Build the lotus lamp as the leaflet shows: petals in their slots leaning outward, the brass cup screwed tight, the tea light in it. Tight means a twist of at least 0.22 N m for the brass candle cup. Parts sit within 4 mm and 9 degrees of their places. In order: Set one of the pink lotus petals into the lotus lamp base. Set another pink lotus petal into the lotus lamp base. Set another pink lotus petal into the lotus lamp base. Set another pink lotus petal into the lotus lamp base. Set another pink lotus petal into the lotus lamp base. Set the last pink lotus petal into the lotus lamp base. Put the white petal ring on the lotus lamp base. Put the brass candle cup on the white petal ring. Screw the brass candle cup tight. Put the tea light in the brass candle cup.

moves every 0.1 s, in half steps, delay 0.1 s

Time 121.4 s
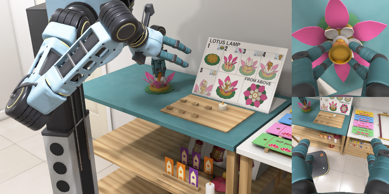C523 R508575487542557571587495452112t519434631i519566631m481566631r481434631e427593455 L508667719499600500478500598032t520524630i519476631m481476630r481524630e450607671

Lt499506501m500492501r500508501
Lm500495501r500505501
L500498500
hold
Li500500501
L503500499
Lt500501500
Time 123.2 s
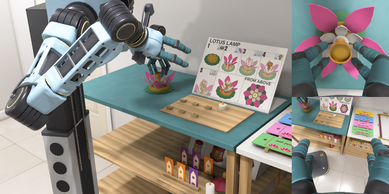C523 R508575487542557570587495452112t519434631i519566631m481566631r481434631e427593455 L509667719500600500417500555046t519531631i519469631m481469631r481531631e455613666

L498500499500346500500
L498502499500346500500
L498500499500346500500
L498500499499346502500
L498500499499346502500
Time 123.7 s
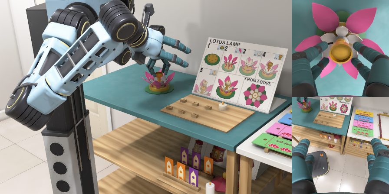C523 R508575487542557570587495452112t519434631i519566631m481566631r481434631e427593455 L509667719501600500412501452046t519531631i519469631m481469631r481531631e465620657

L499502497499346502500
L499500497502346501500e577512461
L498500499502346501500
L498500499501346503500
L498500499499346502500
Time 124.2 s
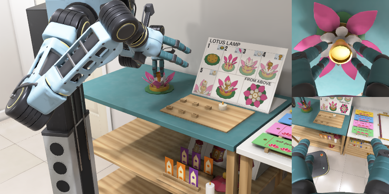C523 R508575487542557570587495452112t519434631i519566631m481566631r481434631e427593455 L509667719501600500502500400046t519531631i519469631m481469631r481531631e479623650

L500500500499346502500
L500500500500346500500t500497501i500503500m500503500r500497500
L500500500502346501500t500494499i500510498m500510498r500490498
L498500499501346503500t500497500i500503500m500503500r500497500
L498500499501346503500t500492498i500513497m500512497r500488497
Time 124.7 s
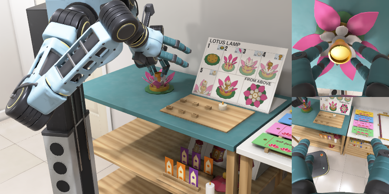C523 R508575487542557570587495452112t519434631i519566631m481566631r481434631e427593455 L509667719501600500589499455040t519529631i519472631m481471631r481528631e495621645

L499498502499354502500t500496501i500499501m500504501r500496501e560472492
L499498502499394502500t500496501r500496501
Lt500497499i500507498m500505499r500495499
L497500501502476501500t500487495i500525491m500522492r500479492
L497500501t500479491i500536482m500533483r500469484
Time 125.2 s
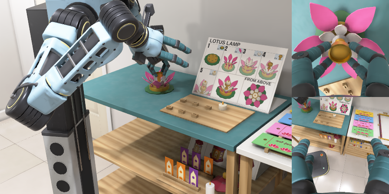C523 R508575487542557571587495452112t519434631i519566631m481566631r481434631e427593455 L509667719500600500592500539032t519523631i519475631m481477631r481522631e506616643

Lt500484494i500528488m500525489r500475489
hold
Lt499486495m500523490
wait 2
L500502500500514500500
L500506500500534500500
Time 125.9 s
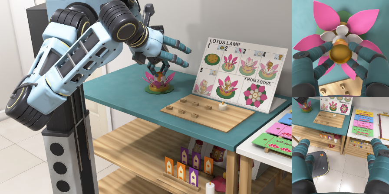C523 R508575487542557571587495452112t519434631i519566631m481566631r481434631e427593455 L509667719500600500591500542027t519521630i519478630m481480630r481520630e506616643

L500508500500570500500
L500508500500604500500t499483494i500531486m500527488r500472487
L500506500500628500500t499481492i500534483m500530485r500469484
L499506502500638500500t499478491i500537480m500533482r500466481
L499506502498642499500
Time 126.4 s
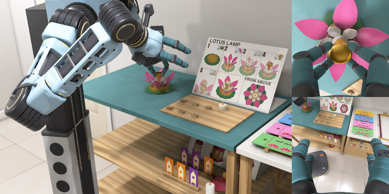C523 R508575487542557571587495452112t519434631i519566631m481566631r481434631e427593455 L509667719500600501599500484026t519521629i519478630m481480630r481520630e500619644

L499506502498644499500t499479491
L499506502498644499500i500536481e425516519
L499506502500644500500
L499506502500644500500
L499506502498644499500
